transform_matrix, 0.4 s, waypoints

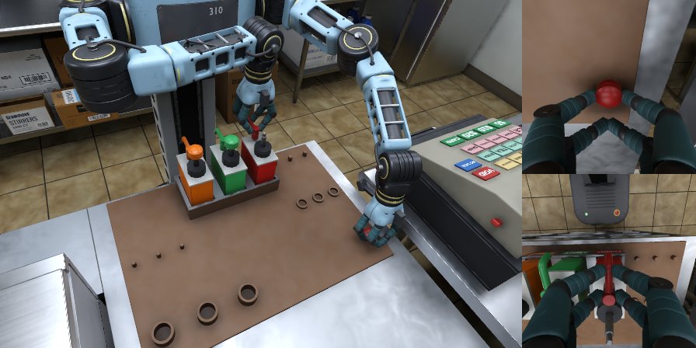R 316 56 177, -2 0 -100, 3 100 0, 3, tips 18 -10 130, 19 10 130, -19 14 131, -19 -14 131. L 662 235 29, 20 0 -98, 1 100 0, 25, tips 19 20 130, 19 -21 130, -19 -6 125, -19 4 125. Base. Camera 862 -257 703, -55 36 -75, 46 88 9
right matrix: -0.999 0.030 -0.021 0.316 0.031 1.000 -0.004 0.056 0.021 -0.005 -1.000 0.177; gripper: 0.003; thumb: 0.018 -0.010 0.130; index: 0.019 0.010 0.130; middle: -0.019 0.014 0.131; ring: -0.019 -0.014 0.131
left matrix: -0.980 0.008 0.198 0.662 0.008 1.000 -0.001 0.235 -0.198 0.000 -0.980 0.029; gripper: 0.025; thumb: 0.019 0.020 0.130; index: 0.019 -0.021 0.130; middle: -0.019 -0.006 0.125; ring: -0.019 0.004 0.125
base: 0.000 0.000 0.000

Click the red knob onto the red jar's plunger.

right matrix: -0.999 0.031 -0.020 0.316 0.031 1.000 -0.004 0.056 0.020 -0.004 -1.000 0.165; gripper: 0.000; thumb: 0.018 -0.001 0.126; index: 0.019 -0.006 0.122; middle: -0.019 -0.009 0.120; ring: -0.019 0.009 0.120
left matrix: -0.981 0.008 0.192 0.662 0.006 1.000 -0.009 0.235 -0.192 -0.007 -0.981 0.043; gripper: 0.010; thumb: 0.019 0.006 0.125; index: 0.019 0.003 0.122; middle: -0.019 0.001 0.123; ring: -0.019 -0.003 0.122
base: 0.000 0.001 0.000
